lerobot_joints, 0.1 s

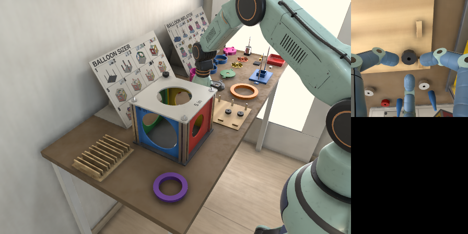R joints 31 53 78 6 42 -89, 494 -311 39, 0 0 -100, 59 81 0, 35, tips 0 -26 132, 22 13 132, -22 13 132. Torso joints 280. Base. Camera 101 562 690, 41 -68 -60, -86 -51 0
{"j1.pos": 30.8, "j2.pos": 53.4, "j3.pos": 77.7, "j4.pos": 6.1, "j5.pos": 42.3, "j6.pos": -88.9, "grip.pos": 25, "thumb_x.pos": 0.0, "thumb_y.pos": -25.8, "thumb_z.pos": 132.1, "index_x.pos": 22.1, "index_y.pos": 12.7, "index_z.pos": 132.3, "middle_x.pos": -22.2, "middle_y.pos": 13.0, "middle_z.pos": 132.2, "t1.pos": 280.0, "forward.pos": 0.0, "left.pos": 0.0, "turn_left.pos": 0.0}

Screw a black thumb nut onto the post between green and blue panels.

{"j1.pos": 30.6, "j2.pos": 54.9, "j3.pos": 76.7, "j4.pos": 5.8, "j5.pos": 41.9, "j6.pos": -88.5, "grip.pos": 25, "thumb_x.pos": 0.0, "thumb_y.pos": -25.5, "thumb_z.pos": 132.4, "index_x.pos": 22.7, "index_y.pos": 12.7, "index_z.pos": 132.2, "middle_x.pos": -22.0, "middle_y.pos": 12.9, "middle_z.pos": 132.1, "t1.pos": 280.0, "forward.pos": 0.0, "left.pos": -0.2, "turn_left.pos": 0.0}
